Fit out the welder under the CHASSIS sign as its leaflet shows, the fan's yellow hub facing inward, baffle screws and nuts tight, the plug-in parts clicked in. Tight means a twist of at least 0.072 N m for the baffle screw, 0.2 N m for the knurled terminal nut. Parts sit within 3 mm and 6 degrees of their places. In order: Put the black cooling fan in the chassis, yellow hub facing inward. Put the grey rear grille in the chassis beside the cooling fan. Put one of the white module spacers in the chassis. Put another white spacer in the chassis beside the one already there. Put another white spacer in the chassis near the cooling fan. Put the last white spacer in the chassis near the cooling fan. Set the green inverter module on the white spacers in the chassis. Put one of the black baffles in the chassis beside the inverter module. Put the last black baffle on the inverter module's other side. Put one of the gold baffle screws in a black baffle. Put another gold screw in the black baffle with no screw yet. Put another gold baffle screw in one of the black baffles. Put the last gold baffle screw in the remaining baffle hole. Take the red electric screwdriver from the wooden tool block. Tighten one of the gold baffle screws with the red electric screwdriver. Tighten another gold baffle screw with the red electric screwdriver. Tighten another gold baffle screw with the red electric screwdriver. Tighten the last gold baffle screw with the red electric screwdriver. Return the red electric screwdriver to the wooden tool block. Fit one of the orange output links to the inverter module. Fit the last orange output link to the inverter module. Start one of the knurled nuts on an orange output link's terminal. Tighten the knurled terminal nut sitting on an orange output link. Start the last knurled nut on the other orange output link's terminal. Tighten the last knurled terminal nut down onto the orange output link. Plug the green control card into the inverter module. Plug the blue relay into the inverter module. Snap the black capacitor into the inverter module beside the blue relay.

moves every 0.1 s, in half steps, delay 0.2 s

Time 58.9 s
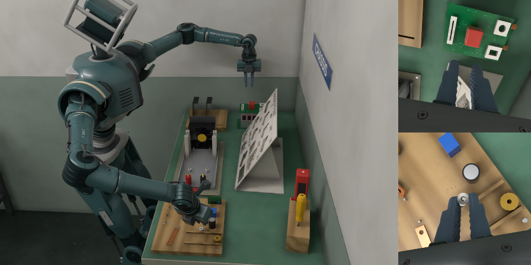C531 R492735508525588541586500449012e413653472 L551696692501600501599499488016e478635713

R506482608500510500500e537486509
R505484606500510500500
R506482608500512500500
R506482608500512500500
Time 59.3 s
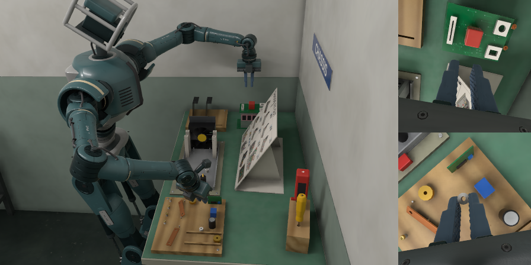C531 R493730532528588539582500443012e421650474 L551697692501600501599499488016e479635713

R506482608500510500500
R507482606502510501500
R504482607502512499500e569506541
R505480610501512498500e577504552
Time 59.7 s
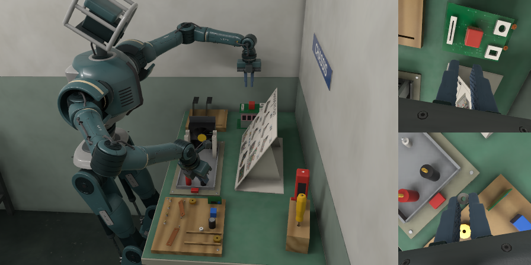C531 R494726555530588537577500437012e435650480 L551696692501600501599499488016e479635713

R506480608500512500500
R507482606502510501500
R504482607502510501500
R504482609500510500500e569514585
